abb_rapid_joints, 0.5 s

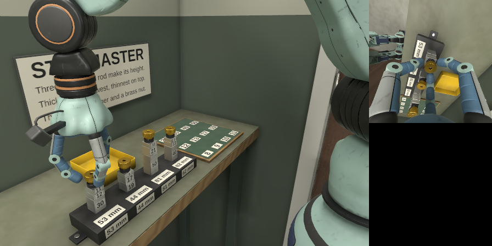R joints -34 19 106 -6 49 49, 376 261 96, 0 0 -100, 98 -19 0, 33, tips 0 -25 147, 21 12 146, -22 12 147. Torso joints 271. Base. Camera 12 482 354, 54 -75 -38, -82 -58 -1
MoveAbsJ [-34.4,18.8,105.8,-6.2,48.8,49.1], vmax, fine, tool0;
g_MoveTo 33.1;
Set_thumb [0.0,-24.8,146.9];
Set_index [20.9,12.4,146.4];
Set_middle [-21.6,11.8,146.7];
Set_torso [271.3];
Set_base [0.0,0.0,0.0];

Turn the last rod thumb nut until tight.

MoveAbsJ [-34.4,19.0,105.5,-6.1,49.2,-17.2], vmax, fine, tool0;
g_MoveTo 33.4;
Set_thumb [0.0,-24.4,146.9];
Set_index [21.3,12.8,146.4];
Set_middle [-21.8,11.8,146.7];
Set_base [-0.1,0.2,0.0];
